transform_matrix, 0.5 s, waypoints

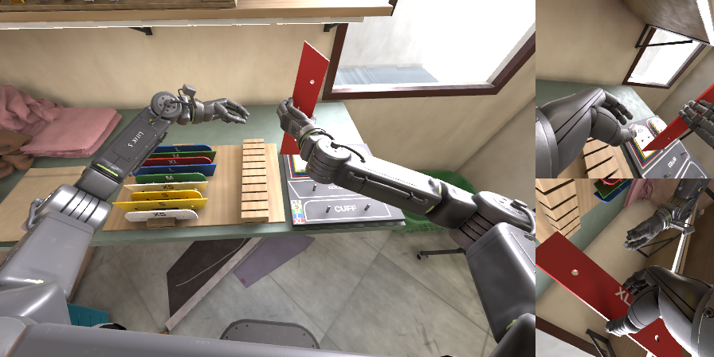R 612 -41 259, 95 -28 -13, 29 95 7, 58, tips 13 4 105, 18 75 106, 3 75 105, -11 74 102, -23 70 93. L 637 116 221, -13 -91 -40, -99 11 7, 14, tips 13 -26 105, 20 -52 106, 5 -52 106, -8 -34 54, -18 -33 49. Base. Head 4 51. Camera 131 7 582, 62 5 -78, 8 -100 0
right matrix: -0.105 0.293 0.951 0.612 0.102 0.954 -0.282 -0.041 -0.989 0.068 -0.130 0.259; gripper: 0.058; thumb: 0.013 0.004 0.105; index: 0.018 0.075 0.106; middle: 0.003 0.075 0.105; ring: -0.011 0.074 0.102; little: -0.023 0.070 0.093
left matrix: 0.021 -0.991 -0.134 0.637 -0.408 0.114 -0.906 0.116 0.913 0.074 -0.401 0.221; gripper: 0.014; thumb: 0.013 -0.026 0.105; index: 0.020 -0.052 0.106; middle: 0.005 -0.052 0.106; ring: -0.008 -0.034 0.054; little: -0.018 -0.033 0.049
base: 0.000 0.000 0.000
head: 0.076 0.890

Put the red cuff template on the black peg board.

right matrix: -0.425 0.469 0.774 0.600 0.461 0.848 -0.261 -0.117 -0.779 0.247 -0.577 0.197; gripper: 0.043; thumb: 0.013 0.017 0.104; index: 0.018 0.068 0.106; middle: 0.003 0.072 0.105; ring: -0.011 0.073 0.102; little: -0.023 0.072 0.092
left matrix: 0.072 -0.997 -0.039 0.615 -0.873 -0.044 -0.486 0.298 0.483 0.069 -0.873 0.174; index: 0.021 -0.053 0.106; ring: -0.008 -0.034 0.055; little: -0.018 -0.033 0.050
head: 0.078 0.890
